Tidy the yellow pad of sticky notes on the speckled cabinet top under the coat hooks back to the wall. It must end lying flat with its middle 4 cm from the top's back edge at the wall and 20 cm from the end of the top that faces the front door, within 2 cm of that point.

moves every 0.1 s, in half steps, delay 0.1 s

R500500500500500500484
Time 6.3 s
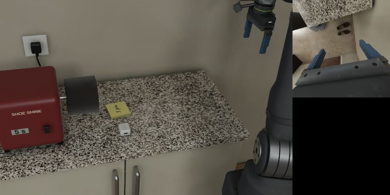C537 R605658545500600500474500597110

R484504495501508502500
R456510487501520502500
R429516482501528504500
R410520477501530504500
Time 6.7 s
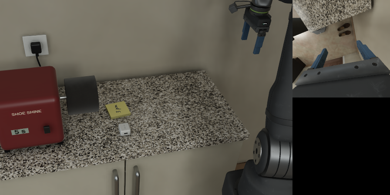C537 R596660543499600501486499599094

R401524474501530504500
R396524472503532503500
R396526472503532503500
R396526472502530506500
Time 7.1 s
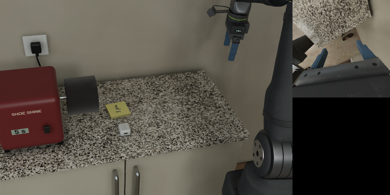C537 R578665538497600503506497600094

R398526473502530506500
R400526472501530504500
R399528475501530504500
R399528475502530506500
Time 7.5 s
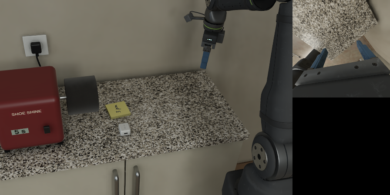C537 R554671532496600505530496595094

R398530473502532506500
R401530474502530506500
R398532473502530506500
R400530472502530506500
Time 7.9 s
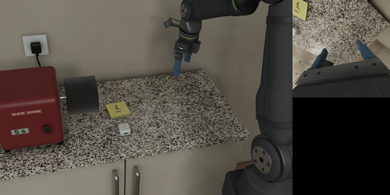C537 R533677526494599508551496586094

R403534474501530504500
R401534476501530504500
R399538475502532506500
R403540474502530506500
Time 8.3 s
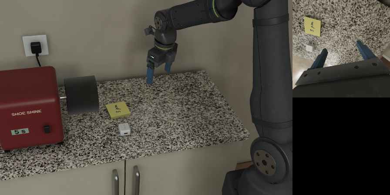C537 R512685521493599511569497572094

R405542475502530506500
R408546476501530504500
R412550477501530504500
R419554479502530506500
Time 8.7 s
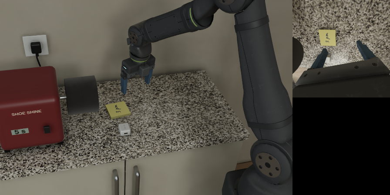C537 R493694516494599513583498556094

R433552482502530506500
R451546487501530504500
R473530494501522504500
R489514497
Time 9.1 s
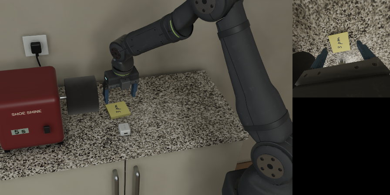C537 R482704513494599516593500538094

R498502501501504502500
hold
R500498500500500500500
R502500499
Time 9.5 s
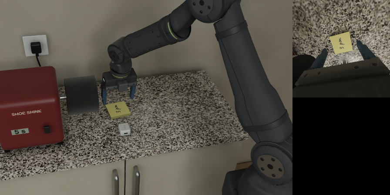C537 R481704513494598516593500536094

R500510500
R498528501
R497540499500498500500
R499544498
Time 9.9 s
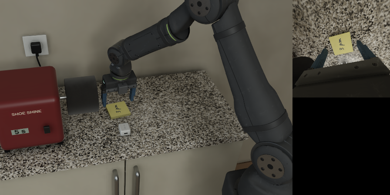C537 R481709513494599516593500537094

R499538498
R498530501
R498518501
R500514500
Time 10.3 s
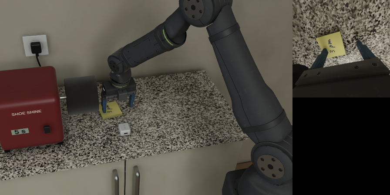C537 R481714513492598516593501537093

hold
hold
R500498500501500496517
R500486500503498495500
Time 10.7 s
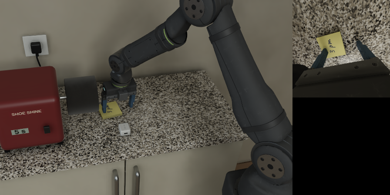C537 R481714513492599515593502538094

R500480500503488497500
R500482500502474499500
R498488501500466500500
R496492501500462500500
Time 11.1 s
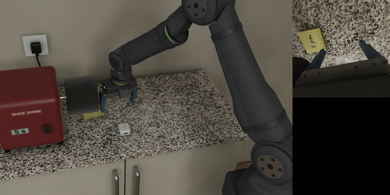C537 R481710513491598515586500552110

R496494501500462500500
R498492501500462500500
R497492499500462500500
R496494499500460500500
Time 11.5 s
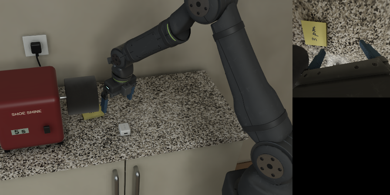C537 R480709513487598512568500574110

R494496500500462500500
R494496502500462500500
R494496500500462500500
R494498500500462500500
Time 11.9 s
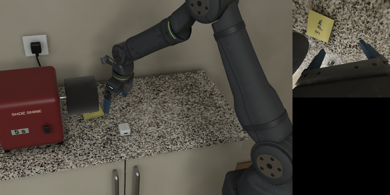C537 R479708513484598508545500589110

R492500503500462500500
R492502503500462500500
R494502502500462500500
R494502500500462500500
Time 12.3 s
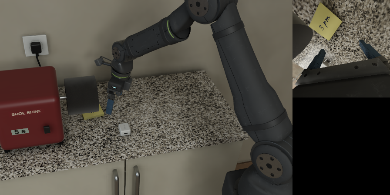C537 R477708513483598503518500598110

R494504500500462500500
R496504499500462500500
R497506499500462500500
R497506499500462500500
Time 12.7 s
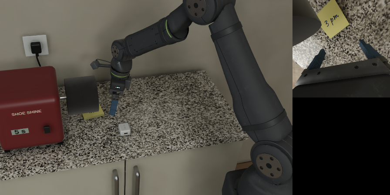C537 R476709513482598498490500600110

R497506499500462500500
R498506501500462500500
R498514501500472500500
R496522501500482500500
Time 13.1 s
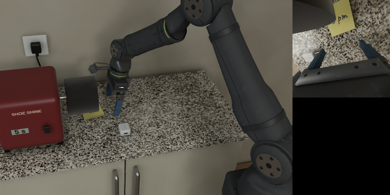C537 R476711513484598494465500594110

R496524501500490500500
R498524501
R500516500
hold
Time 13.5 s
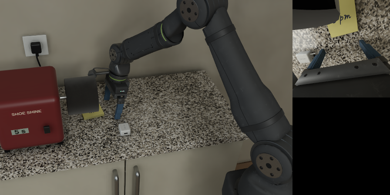C537 R475715513484598493461500592110

hold
hold
R491496503494500513500
R481492506489500525500
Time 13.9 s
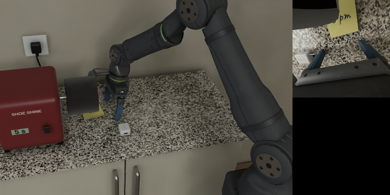C537 R475715514481598492461500592110

R473492507485500532500
R467494503486500534500
R465498501486500534500
R465498495485500532500
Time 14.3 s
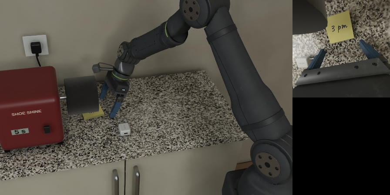C537 R468714514459590483461500592110

R466500492489500525500
R470502491493500517500
R473504490497500509500
R482502491
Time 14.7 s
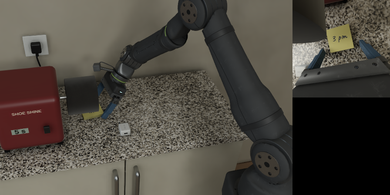C537 R462714513448582478461500592110

R489500493
hold
hold
hold
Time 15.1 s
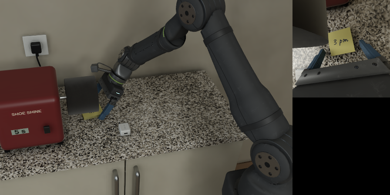C537 R461714512447582478461500592110

R501500502500500500460
R501500502500500500460
R500500500500500500460
hold
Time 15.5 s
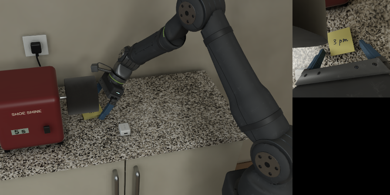C537 R461714512447582478461500592110

hold
R500500500500500500460
R500500500500500500460
R500500500500500500490
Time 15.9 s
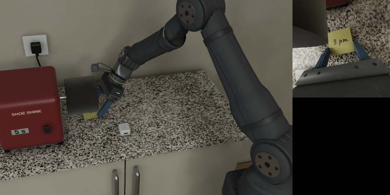C537 R461714512447582478461500592075

R500500500500500500490
R500500500500500500490
hold
hold
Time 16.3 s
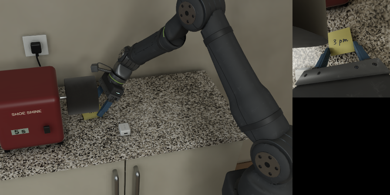C537 R461714512447582478461500592075

hold
hold
hold
hold
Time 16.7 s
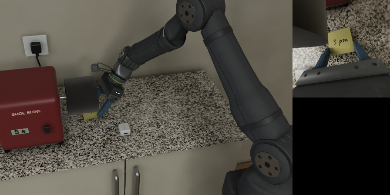C537 R461714512447582478461500592075

hold
R510492505500506500500
R521482512500512500500
R534474520500522500500
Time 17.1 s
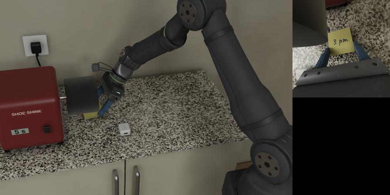C537 R463712513446582480465500594075

R544474525500530500500
R556476534500536500500
R564478540500538500500
R568482547500540500500
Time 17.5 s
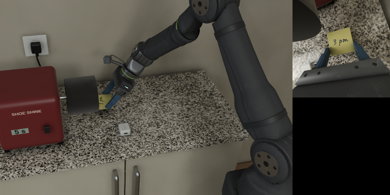C537 R474707520443582494489500599075

R569484549499540498500
R572488550499540496500
R572490550499540496500
R568494551501540496500
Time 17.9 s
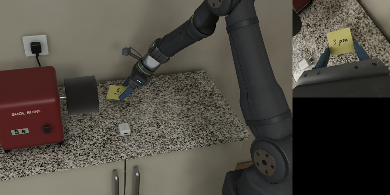C537 R488705530445583509517501599075

R570496552501542496500
R565498550501540496500
R565500550498540494500
R560502547498540494500
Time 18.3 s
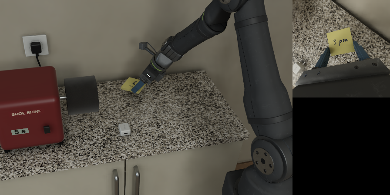C537 R503704540452585524545500589075

R558500546499540496500
R556502542497542497500
R551504540497540497500
R546506537499540496500
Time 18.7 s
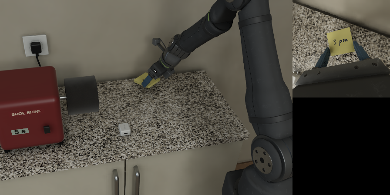C537 R514705549463586535569501572075

R544506536499540496500
R540506531499540498500
R535508528500540500500
R529508524503538501500
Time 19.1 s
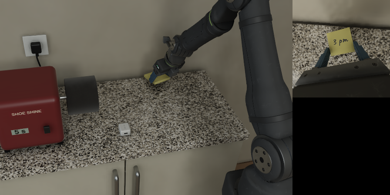C537 R523706556475587543587500550075

R526508521503532501500
R523508518505528503500
R521512518509524503500
R515512514511518503500
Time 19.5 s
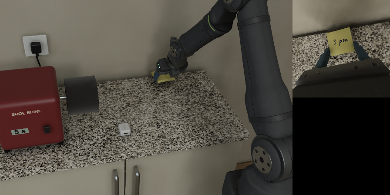C537 R528708560484585551595500531075

R510512511509512503500
R504506507507506502500
hold
hold
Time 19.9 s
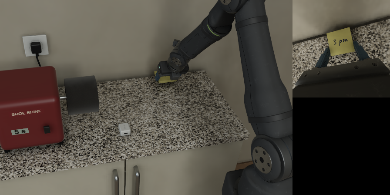C537 R529710561485582556597500526075

hold
R500510500
R500520500
R500524500
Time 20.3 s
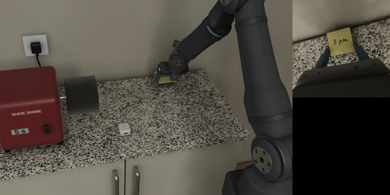C537 R529712562485582556597499526075

R500518500
R500510500
hold
hold
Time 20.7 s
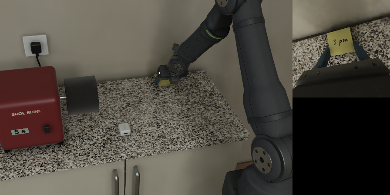C537 R529714561485582556597500526075

R500502500500502500535
hold
R500500500500500500500
hold
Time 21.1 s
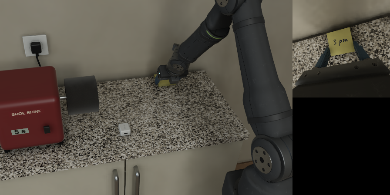C537 R529714561486582556597500525091

R500500500
hold
R500498500
R500480500497500499500
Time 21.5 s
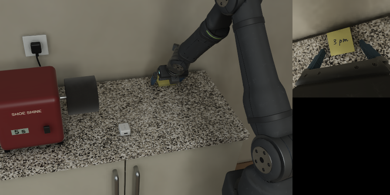C537 R529714561485582556597500525110

R503458495496500499500
R504434486493500498500
R506422475489500497500
R509414459486500496500
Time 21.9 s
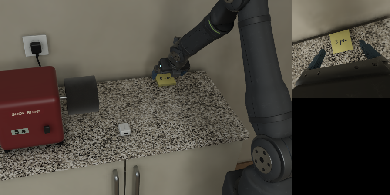C537 R530702559487585552597500525110

R513416445484500497500
R516432442484500495500
R516446446486500496500
R510472467491500497500
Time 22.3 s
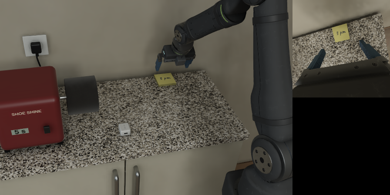C537 R532688549489589543597500525110

hold
R500502500
hold
R500500500
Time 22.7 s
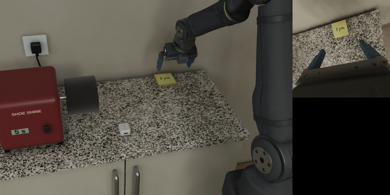C537 R533686546489591541597500525110

hold
hold
hold
hold
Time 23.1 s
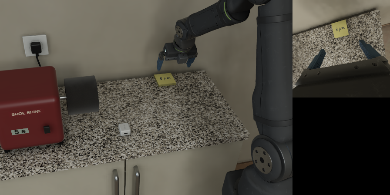C537 R533686546489591541597500525110

hold
hold
hold
hold
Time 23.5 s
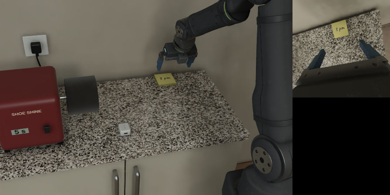C537 R533686546489591541597500525110

hold
hold
hold
hold
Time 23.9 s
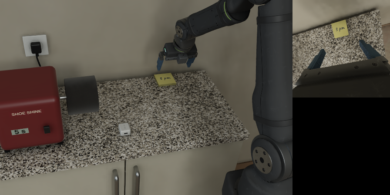C537 R533686546489591541597500525110

done
